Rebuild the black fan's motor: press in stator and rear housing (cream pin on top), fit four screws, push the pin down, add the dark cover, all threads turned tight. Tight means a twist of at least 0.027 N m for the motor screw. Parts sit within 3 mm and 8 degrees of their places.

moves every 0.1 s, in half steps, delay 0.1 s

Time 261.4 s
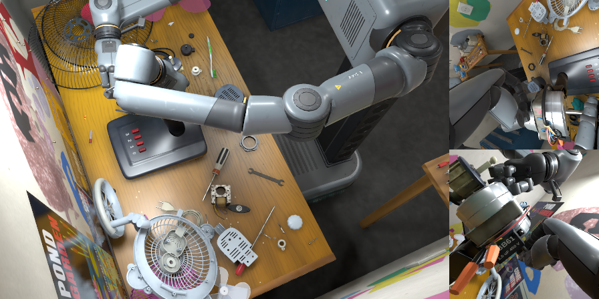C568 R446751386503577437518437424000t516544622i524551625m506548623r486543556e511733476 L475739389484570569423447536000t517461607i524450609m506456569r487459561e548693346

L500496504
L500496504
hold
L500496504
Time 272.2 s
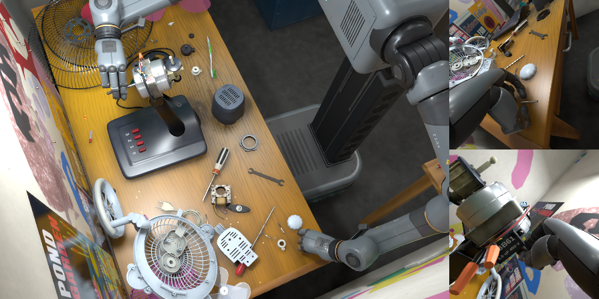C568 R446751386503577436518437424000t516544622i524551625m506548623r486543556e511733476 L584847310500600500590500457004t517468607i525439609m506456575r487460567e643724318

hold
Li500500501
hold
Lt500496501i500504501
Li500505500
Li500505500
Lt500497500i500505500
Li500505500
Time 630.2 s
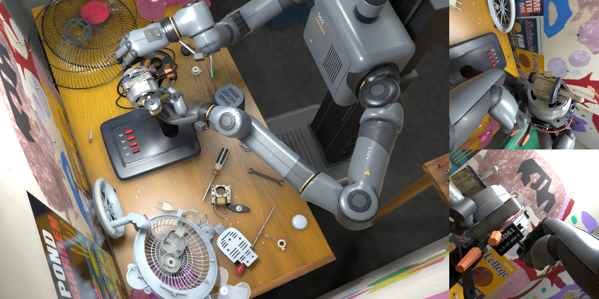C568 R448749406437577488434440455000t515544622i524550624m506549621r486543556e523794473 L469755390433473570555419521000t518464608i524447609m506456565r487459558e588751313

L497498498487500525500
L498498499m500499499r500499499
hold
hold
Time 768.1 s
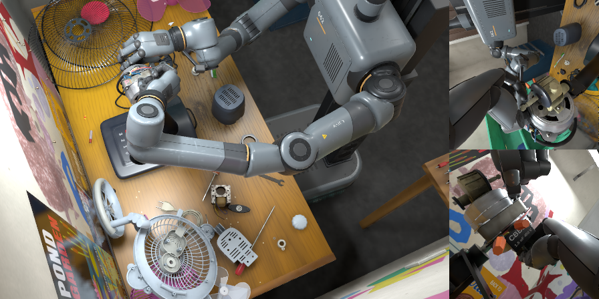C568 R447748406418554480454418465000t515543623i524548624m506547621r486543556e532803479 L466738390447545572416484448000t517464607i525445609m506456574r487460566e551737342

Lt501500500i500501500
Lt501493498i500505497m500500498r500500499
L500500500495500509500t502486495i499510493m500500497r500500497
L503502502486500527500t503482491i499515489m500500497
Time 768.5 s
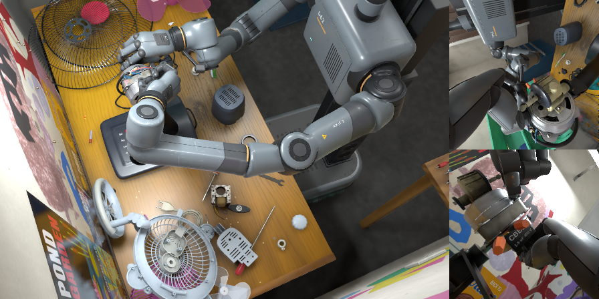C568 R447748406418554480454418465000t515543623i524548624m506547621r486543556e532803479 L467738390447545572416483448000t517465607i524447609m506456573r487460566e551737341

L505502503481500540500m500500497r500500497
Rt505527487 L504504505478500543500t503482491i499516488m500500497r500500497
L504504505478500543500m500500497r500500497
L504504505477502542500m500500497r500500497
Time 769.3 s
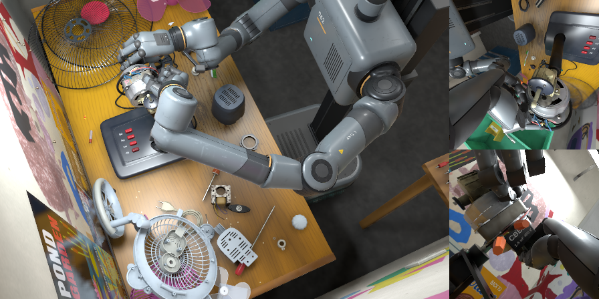C568 R447748406418554480454418465000t515543623i524548624m506547621r486543556e532803479 L467738390429530563436436458000t518464608i524447609m506456566r487459558e561737329

Lt502482490m500499498r500499499
Lt501490496i500508495m500500499
L499502502500500500500t501500500i500501500m500500501r500500501
L500502500505498489500t500501500i500499500r500501501
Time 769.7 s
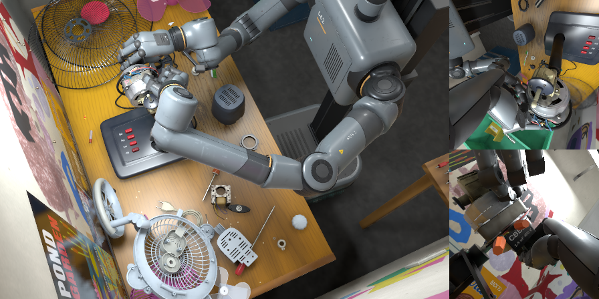C568 R447748406418554480454418465000t515543623i524548624m506547621r486543556e532803479 L467738390429530563436435458000t518464608i524447609m506456564r487458557e561737329

L500498500512492465500t500502500i500498500
L498496499518488448500t500503500i500497500
L498494499519488441500t500503500i500496500
L498494499514492454500t500504500i501494500m500501503r500501503
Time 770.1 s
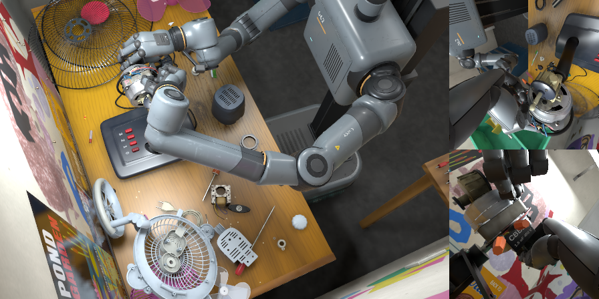C568 R447748406418554480454418465000t515543623i524548624m506547621r486543556e532803479 L467738390435543562424459449000t518467608i525445609m506456566r487459558e556735335

L500494500506496478500t500501500m500500506r500501506
Lt499500500m500500506
Lm500500505r500500505
Li500499500m500500504
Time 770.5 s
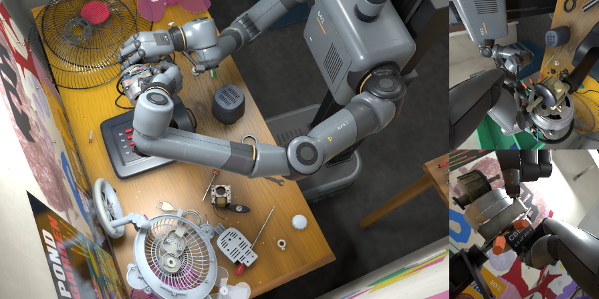C568 R447748406418554480454418465000t515543623i524548624m506547621r486543556e532803479 L467738390440550563420473446004t518469608i525440609m506456572r487460564e554734338

L500500500507504497500t500494500i500505500r500500503
L497500501518508490500
L497502501521510489500
L499502502514508497500t500501500i500505500
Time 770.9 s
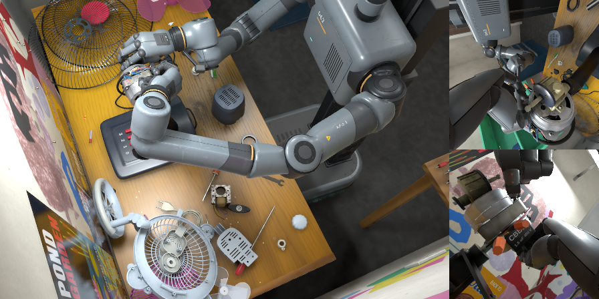C568 R447748406418554480454418465000t515543623i524548624m506547621r486543556e532803479 L466738390445548569417481447000t517464607i525444609m506456575r487460567e551736341

Lt500503500i500505500
Lt500502500i500501500
L501498503500500500500t501496498i500503497m500500499r500500499
L499498502t502488495i500508493m500500497r500500497
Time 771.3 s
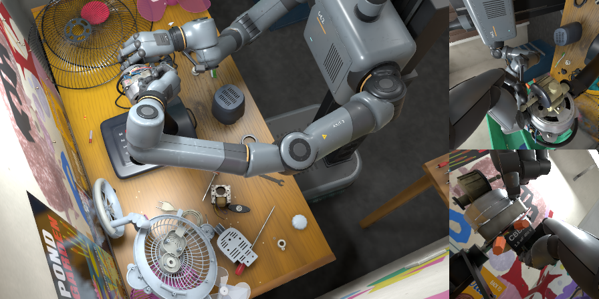C568 R447748406418554480454418465000t515543623i524548624m506547621r486543556e532803479 L467738390447545572416484448000t517465607i524447609m506456575r487460567e551737342

L501500503497500510500t503483491i499514489
L503502502486500527500t502485493i499513491m500500497r500500497
L505502503481500540500t503484492i499515490m500500497r500500497
L505502503478502543500t503485493i499513491m500500497r500500497
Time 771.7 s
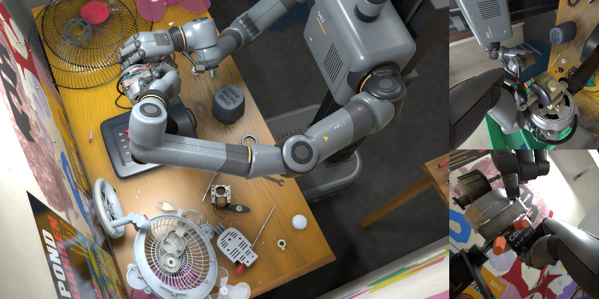C568 R447748406418554480454418465000t515543623i524548624m506547621r486543556e532803479 L466738390441542569419470449000t517464607i525447608m506456571r487460563e554737337

L504504505478502543500t502488494i499511492m500500497r500500497e535492462
L504504505477500542500t501492496i500507495m500500497r500500497
L502504504482500534500t500491496i499508495m500500497
Lt500489495i499509494m500500497r500499497
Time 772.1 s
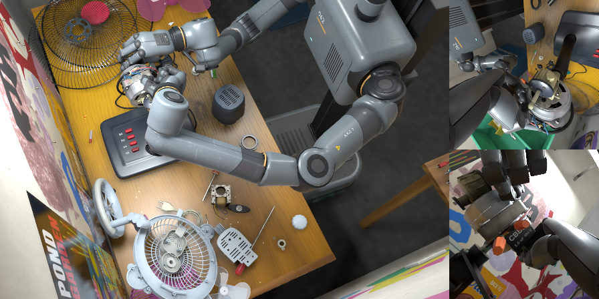C568 R447748406418554480454418465000t515543623i524548624m506547621r486543556e532803479 L467738390430532564433439457000t518465607i524447608m506456567r487460560e561736329

L499502502498500503500t500487493i499511493m500500497
Lt501485492i499512492m500499498
Lt502484491i499513490r500499499
Lt502492496i500505497r500499500
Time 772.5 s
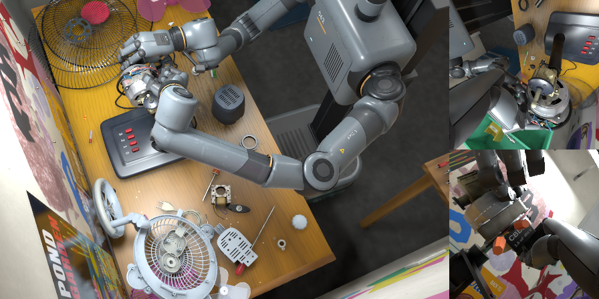C568 R447748406418554480454418465000t515543623i524548624m506547621r486543556e532802479 L467738390428530563436435458000t516462606i524451606m506456564r487459557e562736329

L502504501500502500500t502503502i501494503m500501503r500501502
L503504499503498488500t502504502i501493503
L503500499513492463500t502505501i501492502m500501503r500501503
L498496499519488446500t501504500i501494501
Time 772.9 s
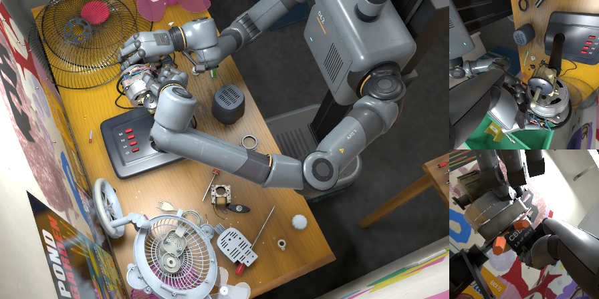C568 R447748406418554480454418465000t515543623i524548624m506547621r486543556e532803479 L467738390430533563433440456000t517465607i525446608m506456566r487460559e560735331

L498492499520488444500t500504500i500495501r500500501
L500492500514492457500t499502500i500496500m500500503r500500502
L502494501506496478500t499500500i500498500m500500505r500500504
Lt500499500i500499500m500500505r500500505
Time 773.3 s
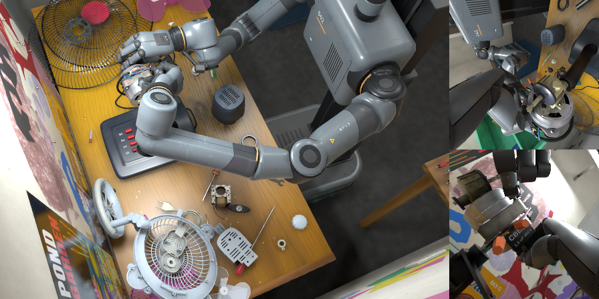C568 R447748406418554480454418465000t515543623i524548624m506547621r486543556e532802479 L467738390440549563421472446004t517469607i525440608m506457569r487460561e554734337

Lm500499504r500500504
hold
L500500500507504497500t500495500i500504500m500500502
L498500499518508490500r500500501
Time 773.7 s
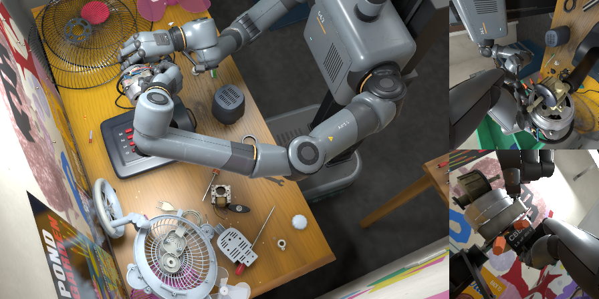C568 R447748406418554480454418465000t515543623i524548624m506547621r486543556e532802479 L467738390440550563420473446004t517468607i525440609m506456574r487460566e554734338

L496502500521510489500i500505500m500500501
L497502501514508497500t500502500i500505500
Li500505500
Lt500502501i500502500
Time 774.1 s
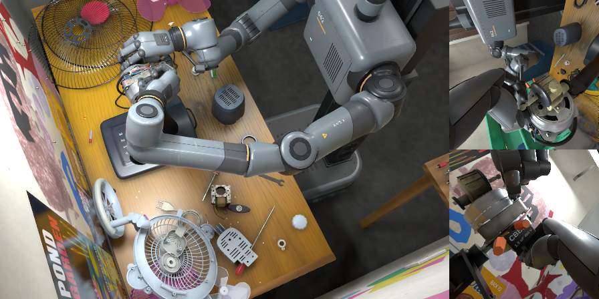C568 R447748406418554480454418465000t515543623i524548624m506547621r486543556e532803479 L466738390447545572416484448000t517464607i525446609m506456575r487460567e551736341

Lt501495499i500504498m500500499r500500499
Lt501488495i499509493m500500497r500500497
L501500503497500510500t503482491i499516488
L502502504487500525500t504480489i499518486m500500497r500500497
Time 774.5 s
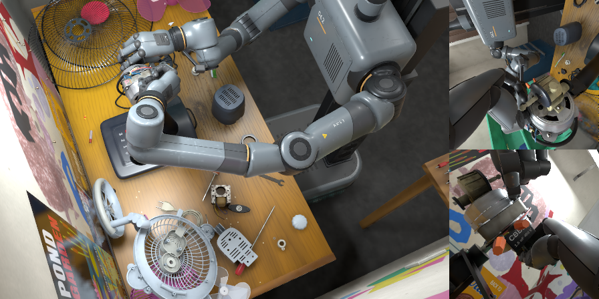C568 R447748406418554480454418465000t515543623i524548624m506547621r486543556e532802479 L466738390447545572416483448000t517464607i524447609m506456573r487460565e551736341

L504502505479500539500m500500497r500500497
L504504505478500543500t503480488m500500497r500500497
L504504505478502543500i499519485m500500497r500500497
L504506505478502543500t503479488m500500497r500500497
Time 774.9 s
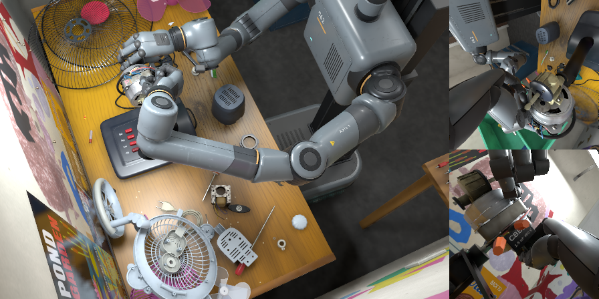C568 R447748405418554480454418465000t515543623i524548624m506547621r486543556e532802479 L467738390435537566425454452000t518464607i524447609m506456569r487460561e558736332

L502504504482502534500
L501504503490500517500i499519486m500500497r500499498
hold
hold
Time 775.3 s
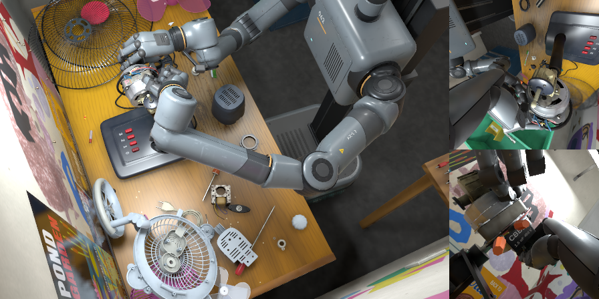C568 R447748406418554480454418465000t515543623i524548624m506547621r486543556e532802479 L467738390429530563436436458000t519464608i524447609m506456566r487459558e562736329

Lt501483491i499514490m500500499r500499499
L499502502499500497500t500494497i499505497r500500499
L499500502507496476500t500501500i500499500m500500501r500501501
L498498499516490454500t500502500i500498500r500501501
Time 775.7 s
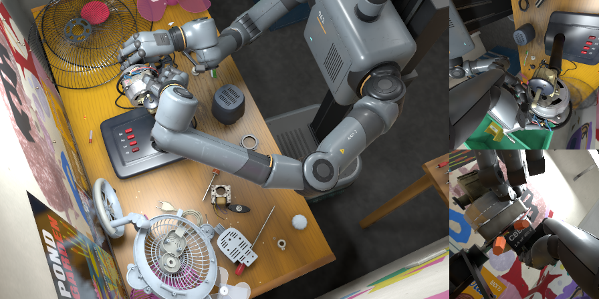C568 R447748406418554480454418465000t515543623i524548624m506547621r486543556e532802479 L467738390429531563435437458000t519465608i524447609m506456565r487459557e561735330

L498496499520488444500t500502500i500497500
L498494499516490447500t500503500i500497500
L500494500511494467500t500505500i501493500m500500502r500500502
Lm500500505r500500505
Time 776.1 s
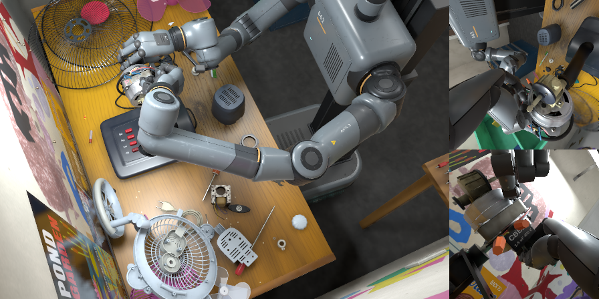C568 R447748406418554480454418465000t515543623i524548624m506547621r486543556e532802479 L467738390439549563421471446001t518467608i525444609m506456566r487459558e554734337

L503498499501500498500t499502500m500500506r500501506
Lt499500500i500499500m500500506r500500505
Lt499498500r500500504
L500500500501500498500t500496500i500503500m500500503
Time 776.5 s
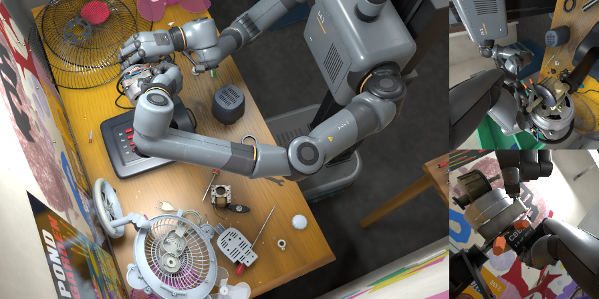C568 R447748406418554480454418465000t515543623i524548624m506547621r486543556e532802479 L467738390440550563420473446006t518470608i525439609m506456573r487460565e554734337

L500500500511504493500t500495500i500505500
L497500501521510489500t500496500i500505500
L497502501519510493500t500497500i500505500
Lt500498500i500505500
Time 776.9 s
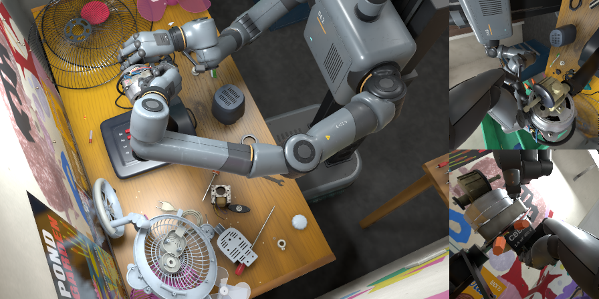C568 R447748406418554480454418465000t515543623i524548624m506547621r486543556e532802479 L466738390446547570417483447000t518465607i525444609m506456575r487460566e551736341

L501500503502502501500t500498501i500505500
Lt500500501
Lt501493496i499507494m500500498r500500499
L500502504499500502500t502485491i499514488m500500497r500500497
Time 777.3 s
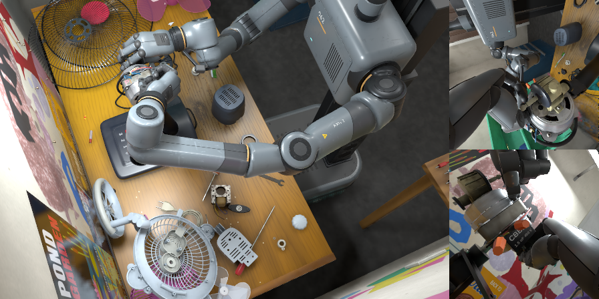C568 R447748406418554480454418465000t515543623i524548624m506547621r486543556e532803479 L467738390447545572416484448000t517464608i524447610m506456575r487460566e551736341

L501502505491500518500t504479486i499520483m500500497
L504502505484500535500t504479487m500500497r500500497
L504504505478500543500t504478487m500500497r500500497
L504504505477500542500m500500497r500500497
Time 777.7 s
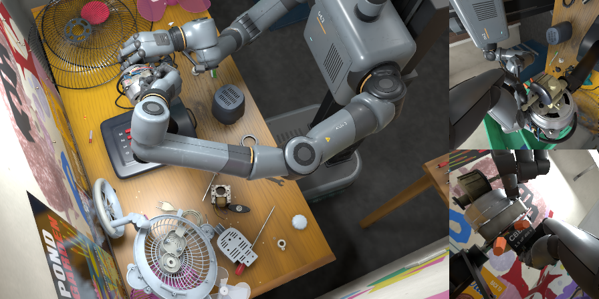C568 R447748405418554480454418465000t515543623i524548624m506547621r486543556e532802479 L467738390440541569420466450000t518464607i524447609m506456571r487460563e556736335

L502506504477500542500t503480488i499519486m500500497r500500497
L502506504478502540500t503478486i499520484m500500497r500500497
L501504503486502527500t502478486m500500497
Lm500500497r500499498
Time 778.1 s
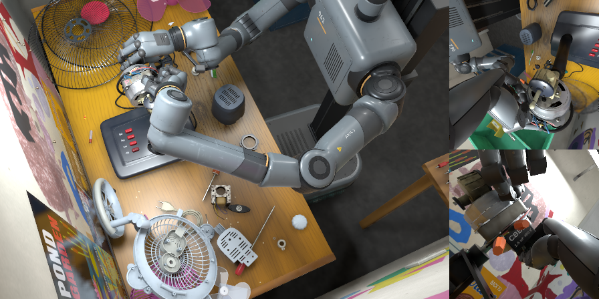C568 R447748406418554480454418465000t515543623i524548624m506547621r486543556e532802479 L467738390429531564435437458000t519465608i524447609m506456567r487460559e561736329

Lm500500497
hold
Lt501482490i499516489m500499499r500499499
Lt500494497i500506497m500500501r500499500
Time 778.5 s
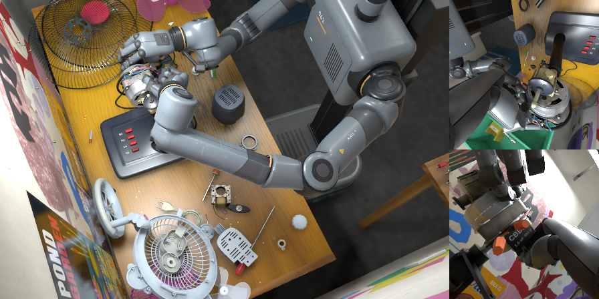C568 R447748406418554480454418465000t515543623i524548624m506547621r486543556e532802479 L467738390429530564436436458000t519464608i524447609m506456564r487458557e562736329

L499502502499498497500t500501500i500499500r500501501
L499500502506494478500t500502500r500501501
L497498501515490455500t500502500i500497500
L496496500520488444500t500503500i500496500
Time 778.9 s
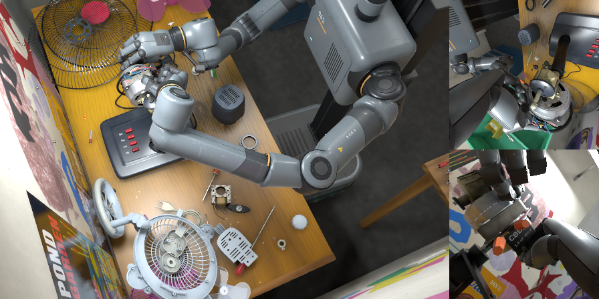C568 R447748406418554480454418465000t515543623i524548624m506547621r486543556e532802479 L467738390432538563428449453000t519466608i525446609m506456565r487459558e559735332

L498494499518490448500t500506500i501492500m500500502r500500501
L500494500511494467500t499506500m500500505r500501505
Lt498505500m500500506r500501506
Li500499500m500500506r500500506
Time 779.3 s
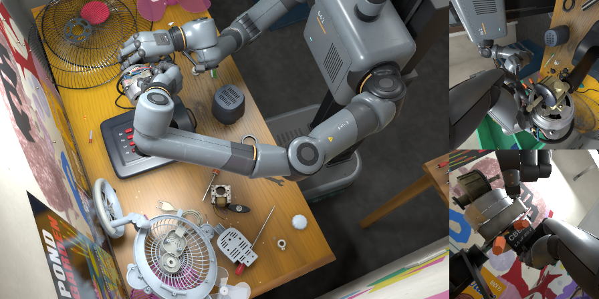C568 R447748406418554480454418465000t515543623i524548624m506547621r486543556e532802479 L467738390440550563420473446008t518472608i525439609m506456569r487460562e554734338

Lt499500500m500500505
Rt504521491i498481491m500494496 L504496500498500499500t500498500r500500503
Rt501507498i499493498m500498499 L518478501493494496500t500498499i500502499r500500501
Rt500499500i500500499m500501500 L532460505485486493500t501492497i500508496m500500498r500500499
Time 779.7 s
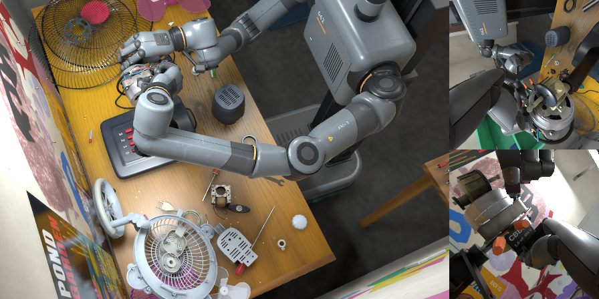C568 R447748406418554480454418465000t515542623i524549625m506548621r486543556e532802479 L468737390440552561421473445007t518471607i525439609m506456574r487460566e555733337

Rt500499500i500500499 L539450512482474491500t500499500i500501500m500500501r500500501
Rt500499499i500501499m500502500 L537456516486464489500t501494498i500504498m500500499r500500499
Rt499499499i500504500m500503500 L534478509510460495500t499501501i500495502m500500502r500500501
Rt499495500i501507499m500507501r500499502 L531502495536458506500t499501501m500500501
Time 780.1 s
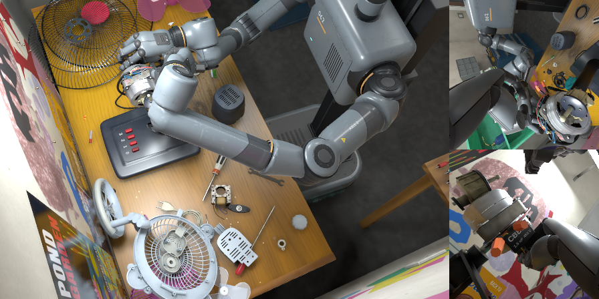C568 R447747406418554480454418465000t516539623i524551625m506549621r486543556e532802479 L475728392431559542435474429000t518466606i525443607m506456574r487460566e563728329

Rt500488500i502516498m500513502r500499505 L532526478549456511500
Rt501491501i502516498m500512503r500499505 L532540466552454511500
Ri501509500m500508502r500499505 L531556460549450509500e622566441
Ri500501501m500504501r500499505e500502500 L528568458544448505500e622558457
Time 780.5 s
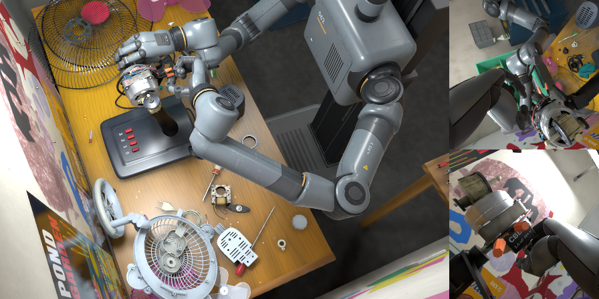C568 R448748405418554480454418465019t516530623i525567624m506563624r487542562e532803479 L481736385414540531466500406004t517468607i525439609m506456575r487460567e586742314

Rt501499501r500499504 L528578454541446502500
Rt501499500r500499503 L526584450539446501500
R502500501500504500500 L525588447536444498500
R504498505499508502500 L524592445534442495500
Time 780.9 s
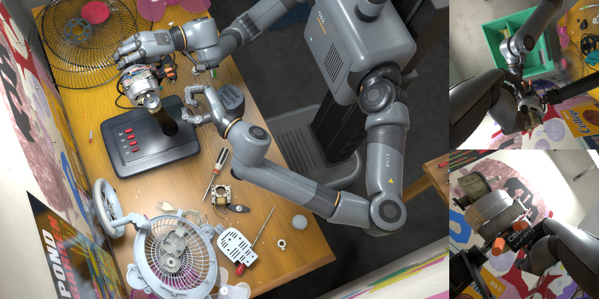C568 R448747406418554481454418465020t517529624i525565624m506565624r487540566e532803479 L487753374406535505506528404004t517468607i525439609m506456575r487460567e609753309

R505496508497510501500e498498499 L523594444533440492500
R505494510497514501500e492496505 L522596445530438490500
R504492512496516502500e492494502 L522596445529438487500
R504494512496516502500e494494499 L520598444528440484500
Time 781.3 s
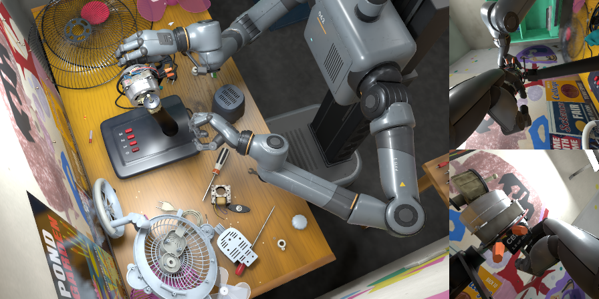C568 R449746408416553487452417472020t517528623i525565624m506565624r487540566e532802479 L492773361415545473548546425004t517468607i525439609m506456575r487460567e620757310

R506494509499514502500e498496496 L520600444526440481500
R506494509499512502500e500498493 L517598445525440478500
R503496507497510501500 L517596449526440476500
R501498505 L516596451527442474500
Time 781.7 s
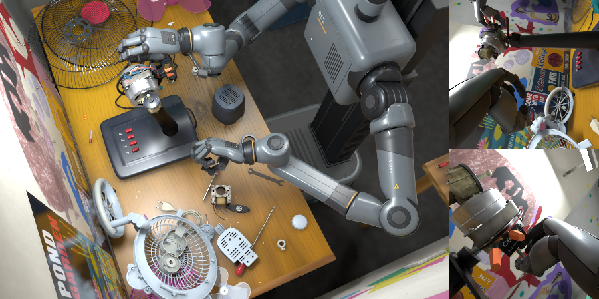C568 R450745410414552494451416478020t517528623i525565624m506565624r487540566e531802478 L497794348440564451580547463004t517468607i525439609m506456575r487460567e618765311

R501500503500502500500 L515594453531444472500
L515592455532446470500
R500500500 L516588458535448470500
L516584463537452471500
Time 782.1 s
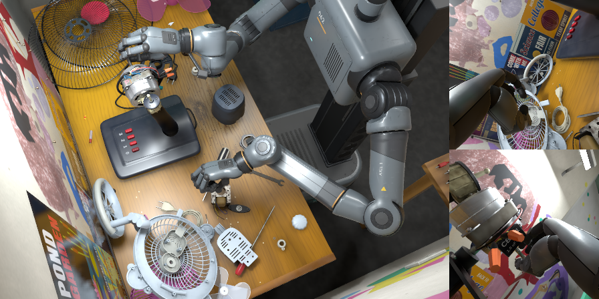C568 R450745410414551495451416478020t517528623i525565624m506565624r487540566e531802477 L502815338477585452595531509004t517468607i525439609m506456575r487460567e613775315

L513576468531462477500e479524511
L508570472522474483500
L503560476512486491500
L501550482
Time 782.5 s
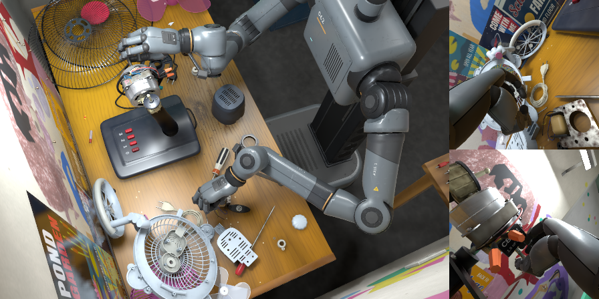C568 R450745410414552495451416478020t517528623i525565624m506565624r487540566e531802477 L505831332498594465593515533004t517468607i525439609m506456575r487460567e610780317

L501528491
L499510497500502500500
hold
hold
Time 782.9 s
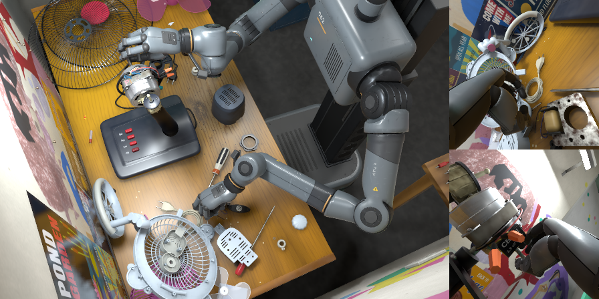C568 R450745410414552495451416478020t517528623i525565624m506565624r487540566e531802477 L505834331498594465594514532004t517468607i525439609m506456575r487460567e611781318

hold
hold
R500502500 L499498502
R500504500 L497498501
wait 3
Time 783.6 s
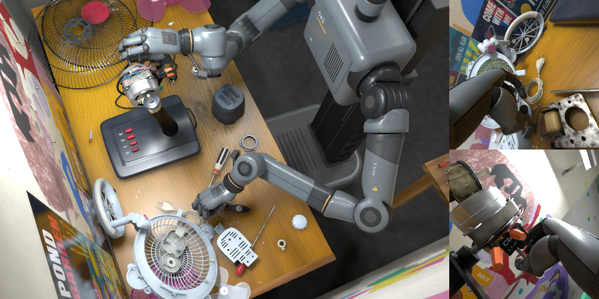C568 R450745410414552495451416478020t517528623i525565624m506565624r487540566e532802477 L505834331498594465594514532004t517468607i525439609m506456575r487460567e610781318

Rt500505500i500496500m500496500 L499512495500490500500t500499500
R499500502500502500500 L497524486500482500500t501494498i500504498m500500499r500500499
Rt500505500i500495500m500496500 L497528486500482500500t500498500i500502500m500499500r500500499
Rt500504500i500495500m500496500 L496526491500488500500t501497499i500503499m500500499
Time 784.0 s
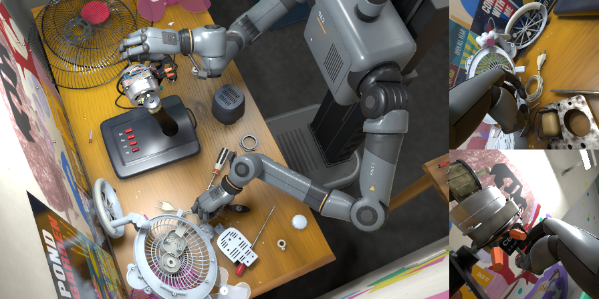C568 R450746410414552496450416479011t517533624i525561625m506561624r487540566e532802477 L504838329501594465590514541000t518465606i525441608m506456574r487460566e608785320

Rt500504500i500495500m500496500 L500524496500494500500t501491496i499508496m500500497r500500498
Rt500504500i500495500m500495500 L501520498t500499500i500501500m500501500r500500501
R500500500t500504500i500495500m500498500 L500514500t501495498i500506498m500500499r500500499
Rt500505498i500497499m500498499 Lt499506503i500496503m500500502r500500502
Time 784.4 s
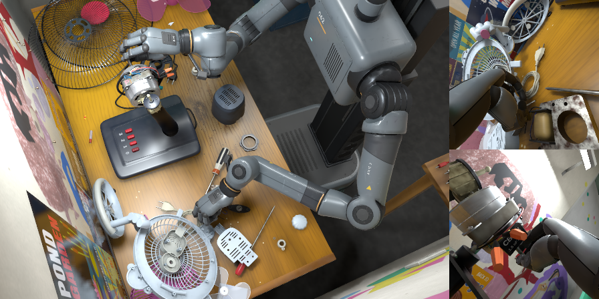C568 R450745410414551496450416479005t517536624i524557625m506557625r487540566e531802477 L504843328502594465589514544000t518461605i525445606m506457573r487460566e608787322

Rt502517493i499492496m500492496r500500498 Lr500500501
Rt504528487i499487494m500487493r500500497
Rt504530486i499485493m500486492r500500497
Rm500485492r500500497 L502498501
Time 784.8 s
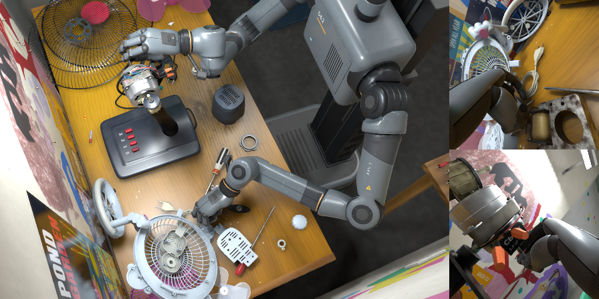C568 R449746410414552496450416478001t517539623i524555624m506557624r487540564e532802477 L504843328502594465589514544000t517465607i525442609m506456575r487460567e608787322

Rr500500497
Rr500500497
Rr500500497
hold
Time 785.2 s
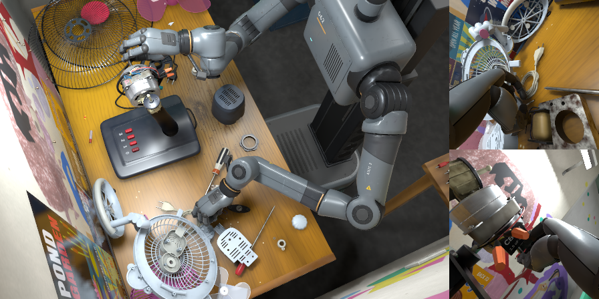C568 R449746410414552496450416478001t516538623i524555624m506557624r487540560e531802477 L504843329502594465589514544000t517466607i525442609m506456575r487460567e608787321

Rr500501498
R504496500
hold
Rt505529486r500501499
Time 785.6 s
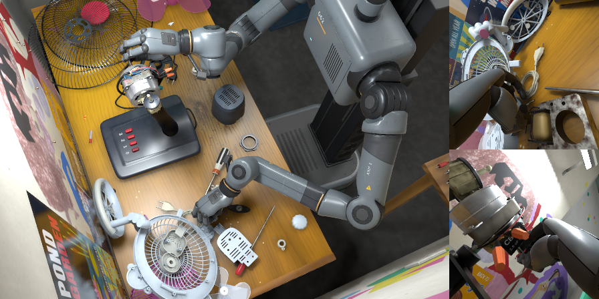C568 R449746410414552496450416478001t516538623i524555624m506557624r487541558e531802477 L504843328502594465589514544000t517466607i525442609m506456575r487460567e608787321

hold
hold
L501500498504510500500
L500500496506520501500e517476484
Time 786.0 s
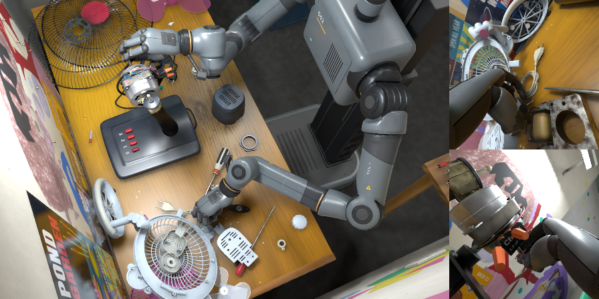C568 R449746410414552496450416478001t516538623i524555624m506557624r487542557e532802477 L504843329501594467590513541000t517466607i525442609m506456575r487460567e609786321

L501500494506520501500
L502504497506518501500
L503508499
L503510499
